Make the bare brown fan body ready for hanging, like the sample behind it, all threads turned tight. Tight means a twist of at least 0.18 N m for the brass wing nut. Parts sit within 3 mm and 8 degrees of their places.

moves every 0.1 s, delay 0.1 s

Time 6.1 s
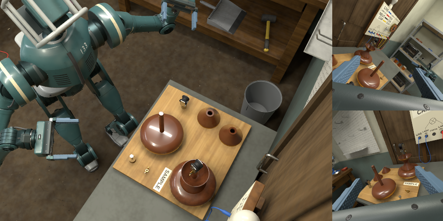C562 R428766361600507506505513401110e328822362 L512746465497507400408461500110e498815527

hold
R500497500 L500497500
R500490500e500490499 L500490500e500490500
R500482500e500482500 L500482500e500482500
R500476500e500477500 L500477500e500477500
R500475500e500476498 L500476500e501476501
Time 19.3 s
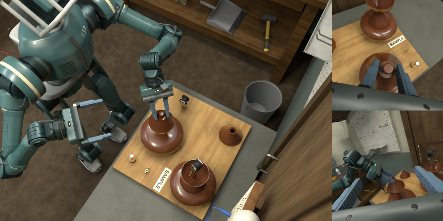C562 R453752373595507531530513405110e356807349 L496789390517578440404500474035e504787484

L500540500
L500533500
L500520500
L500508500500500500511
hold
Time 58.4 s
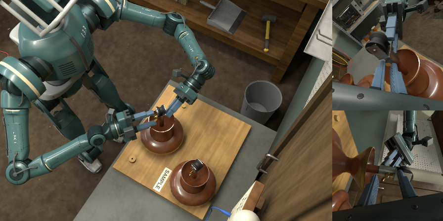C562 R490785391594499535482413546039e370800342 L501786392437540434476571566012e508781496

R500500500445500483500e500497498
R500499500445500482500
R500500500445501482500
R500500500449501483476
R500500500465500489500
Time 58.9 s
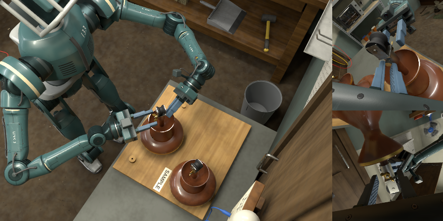C562 R490785391594499535465499594039e371797341 L501786392437540434476571566012e508781496

R500500500485500496500
R500500500496500499500
hold
hold
R500500500521500507500
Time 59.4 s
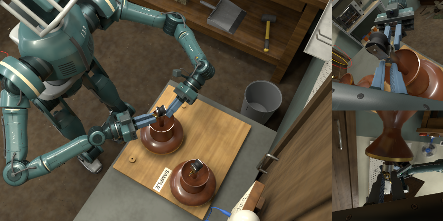C562 R490785391594499535467533588015e371795339 L501786392437540434476571566012e508781496

R500500500542500514500
R499500500551500516500
R499500500552500516500
R500500500551500516500
R500500501552499517500
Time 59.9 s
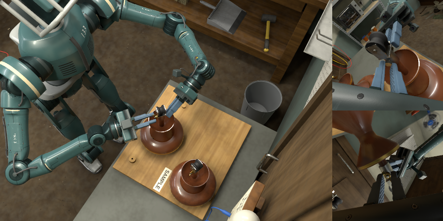C562 R490785391594499535467465588015e370801343 L501786392436540434476571566012e508781496

R500501501551499516500
R500501501551500516500
R500500500551500516500
R500500500551500516500e504522521
R500500500551500517500
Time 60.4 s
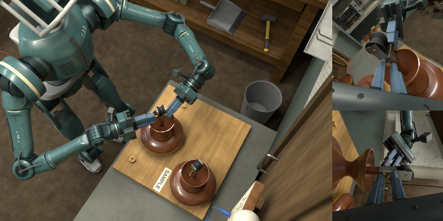C562 R490785391594500535492402520015e371812351 L501786392436540434476571566012e508781496

R500501501551500517500
R500501501552500516500
R501500500551500516500
R501500500551500516500
R500501500551500516500
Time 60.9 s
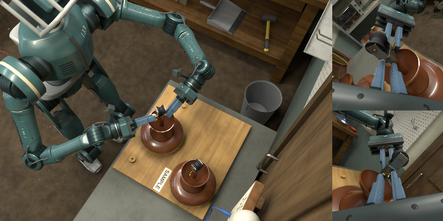C562 R490785391594500535524428435015e374824365 L501786392437540434476571566012e508781496

R500501501551500517500
R500501501551500517500
R501500501552500517500
R501500501552499516500
R500500501551499516500
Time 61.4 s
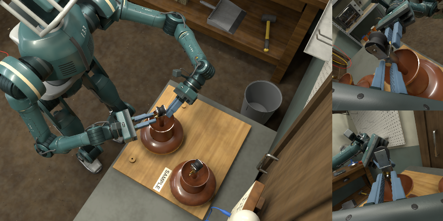C562 R490785391594500535534518408015e380832381 L501786392436540434476571566012e508781496

R500500501551500517500
R500500501551500517500
R501499501552500517500
R501499501551500516500
R500499500551500517500e510500516
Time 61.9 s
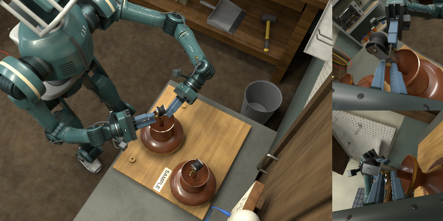C562 R490785391594500535514592463015e387834396 L501786392436540434476571566012e508781496

R500499500551500517500e503500503
R500500499552500517500e500500497
R501500499552500517500e500500499
R501500499552500517500e501500500
R500500500551500517500e500500499
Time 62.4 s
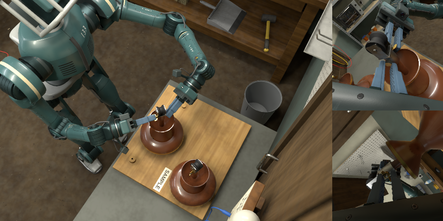C562 R490785391594500535481584551015e390834400 L501786392437540434476571566012e508781496

R500500500548500516500e500500500
R500500500530500510500
R500501500512500504500e499500500
R500501500
R500501500500500500500
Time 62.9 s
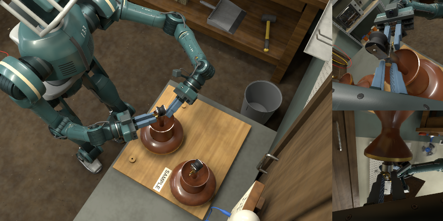C562 R490785390594500535467531589015e390834400 L501786392437540434476571566012e508781496

R500500500496500499524
R500500500478500493500
R500500500458500486500
R500500499448500483500
R499500499445500482500
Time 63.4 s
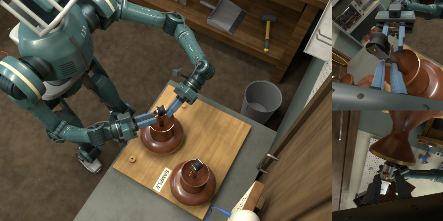C562 R490785391594500535472560575033e387834395 L501786392437540434476571566012e508781496

R499499500445500482500
R500499500445500482500
R500500500445500482500
R500500499446500482500
R500500500446500482500
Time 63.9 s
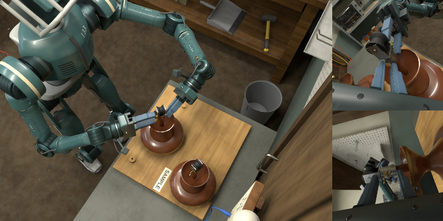C562 R490785391594500535504599489039e379830378 L501786392437540434475571566012e508781496

R500500500445500482500
R499500500445500482500e487481467
R499499500446500482500
R500500500445500482500
R500500500446501483500e492475471
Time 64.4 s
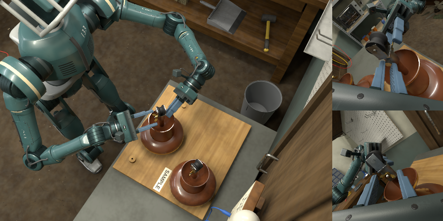C562 R490785391594499535533539414039e373822362 L501786392437540434476571566012e508781496

R500500499446501483500
R500499500446500482500
R500500500445500482500
R499500500446500483500
R499500500445500483500
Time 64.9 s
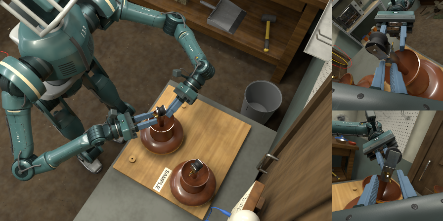C562 R490785391594499535527440424039e371809348 L501786392437540434476571566012e508781496

R500500500445500483500
R500500500446500483500e500487491
R500500500446500483500e500495497
R500500501446500483500e500499500
R500500501445500483500e500500500
